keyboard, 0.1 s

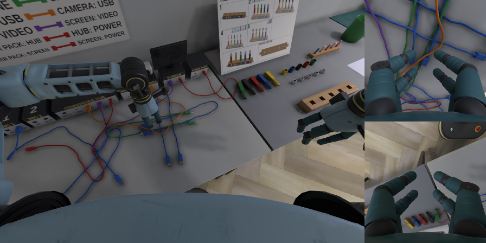R 369 378 171, -1 100 0, -100 -1 0, 27, tips 19 -21 131, 19 21 131, -19 21 131, -19 -21 131. L -123 482 285, 0 100 0, 56 0 -83, 27, tips 18 21 131, 19 -22 131, -19 -22 131, -19 22 131. Base. Head 0 60. Camera 567, 0 87 50, 100 0 0

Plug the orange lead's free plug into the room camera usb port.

L> a2 f5 s4 e1 x1
